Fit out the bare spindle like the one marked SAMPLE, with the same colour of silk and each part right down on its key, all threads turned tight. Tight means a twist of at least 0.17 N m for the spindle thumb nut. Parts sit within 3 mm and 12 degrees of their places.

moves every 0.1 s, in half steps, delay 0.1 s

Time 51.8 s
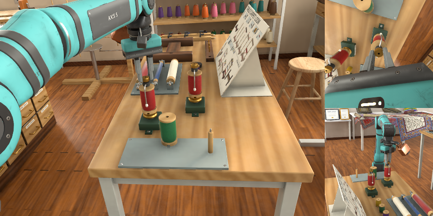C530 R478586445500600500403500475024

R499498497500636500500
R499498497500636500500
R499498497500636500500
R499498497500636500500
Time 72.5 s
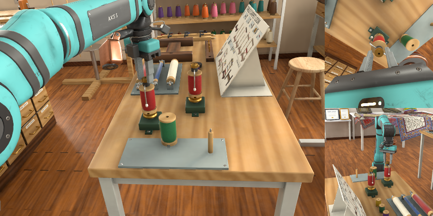C530 R478586445500600500572500431034

hold
R499496497500502500466
hold
hold
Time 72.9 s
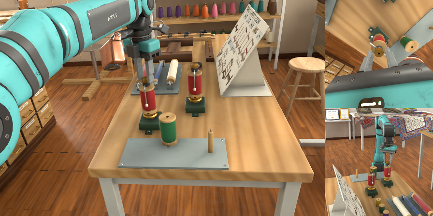C530 R478586445500600500574500433026

hold
R501498498500508500500
R501498498500544500500
R501498498500586500500
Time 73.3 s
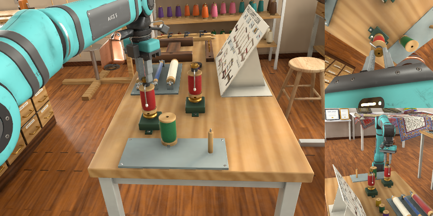C530 R478586445500600500572500430023

R499498497500618500500
R499498497500628500500
R499498497500630500500
R499498497500630500500
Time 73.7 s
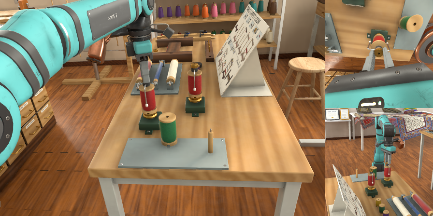C530 R478586445500600500510500401023

R501498498500630500500
R501498498500632500500
R499498497500632500500
R499498497500630500500
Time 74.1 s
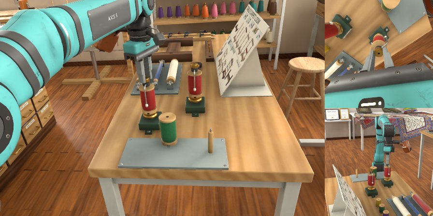C530 R478586445500600500435500424023

R499498497500630500500
R499498497500630500500
R499498497500630500500
R499498497500630500500
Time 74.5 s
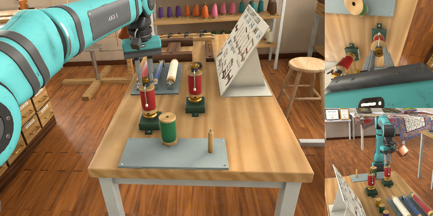C530 R478587445500600500400500494023

R499498497500630500500
R499498497500632500500
R499498497500632500500
R499498497500630500500
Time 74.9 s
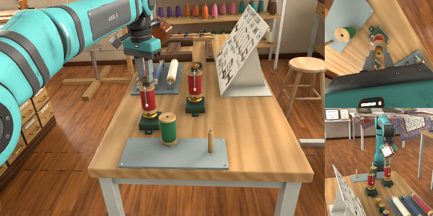C530 R479587445500600500420500560023

R499498497500630500500
R499498497500630500500
R499498497500630500500
R499498497500628500500
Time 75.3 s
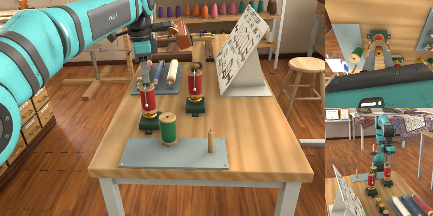C530 R479587445500600500488500599023

R499498497500612500500
R498498499500590500500
R498496499500566500500
R498496499500550500500
